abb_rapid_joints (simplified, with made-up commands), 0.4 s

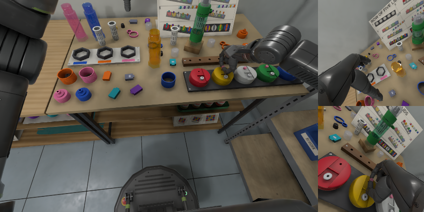R joints 82 70 -70 113 57 -65 46, 544 -328 841, 7 0 -100, 100 1 7, 1, tips 17 34 106, 19 57 108, 7 44 65, -10 42 58, -21 41 53. L joints 104 6 -47 74 44 -111 46, 604 27 1078, 0 0 -100, -100 0 0, 96, tips 15 12 123, 21 -106 124, 4 -106 125, -13 -107 122, -28 -104 102. Torso joints 171. Base. Camera 158 -10 1234, 50 -7 -86, -10 -99 2
T_ROB_R: MoveAbsJ [82.0,70.4,-69.9,112.9,56.9,-64.7,46.1], v10, fine, tool0;
T_ROB_R: g_MoveTo 0.9;
T_ROB_R: Set_thumb [17.4,34.3,106.0];
T_ROB_R: Set_index [19.0,56.6,108.0];
T_ROB_R: Set_middle [6.9,43.9,65.3];
T_ROB_R: Set_ring [-10.0,42.2,57.8];
T_ROB_R: Set_little [-21.5,41.3,52.6];
T_ROB_L: MoveAbsJ [103.6,5.7,-47.0,74.4,43.8,-111.0,46.3], v10, fine, tool0;
T_ROB_L: g_MoveTo 96.0;
T_ROB_L: Set_thumb [15.0,12.0,123.1];
T_ROB_L: Set_index [21.1,-105.6,124.2];
T_ROB_L: Set_middle [4.0,-106.2,125.3];
T_ROB_L: Set_ring [-12.6,-106.9,121.5];
T_ROB_L: Set_little [-28.2,-104.4,102.2];
Set_torso [170.8];
Set_base [0.0,0.0,0.0];

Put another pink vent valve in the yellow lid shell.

T_ROB_R: MoveAbsJ [83.5,70.3,-68.9,113.0,58.6,-66.7,45.3], v40, fine, tool0;
T_ROB_R: g_MoveTo 0.5;
T_ROB_R: Set_thumb [18.1,37.4,105.1];
T_ROB_R: Set_index [18.9,52.8,106.2];
T_ROB_R: Set_middle [6.9,44.9,64.3];
T_ROB_R: Set_ring [-10.0,42.3,57.7];
T_ROB_R: Set_little [-21.0,41.5,52.7];
T_ROB_L: MoveAbsJ [103.7,5.7,-47.0,74.5,43.8,-111.1,46.3], v10, fine, tool0;
Set_base [0.0,-0.2,0.0];
